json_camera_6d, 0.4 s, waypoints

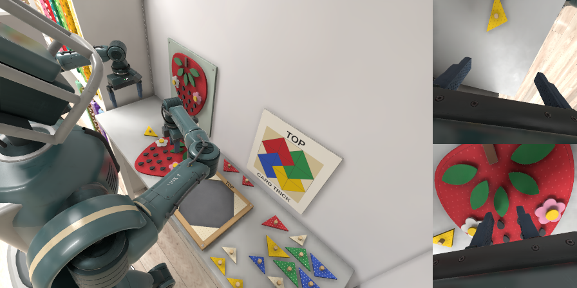R -180 9 953, -11 71 70, 47 65 -59, 40. L -384 -195 963, -10 70 70, -69 46 -56, 110. Base. Camera 742, 9 -71 -70
{"right": {"position": [-0.180, 0.009, 0.953], "rotation": [0.875, -0.267, 0.403, 0.472, 0.654, -0.591], "gripper": 0.040}, "left": {"position": [-0.384, -0.195, 0.963], "rotation": [0.720, 0.537, -0.440, -0.687, 0.464, -0.559], "gripper": 0.110}, "base": [0.000, 0.000, 0.000]}

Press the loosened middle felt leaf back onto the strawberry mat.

{"right": {"position": [-0.175, 0.013, 0.966], "rotation": [0.887, -0.256, 0.385, 0.450, 0.666, -0.595], "gripper": 0.040}, "left": {"position": [-0.384, -0.195, 0.963], "rotation": [0.720, 0.537, -0.440, -0.687, 0.464, -0.559], "gripper": 0.110}, "base": [0.000, 0.000, 0.000]}
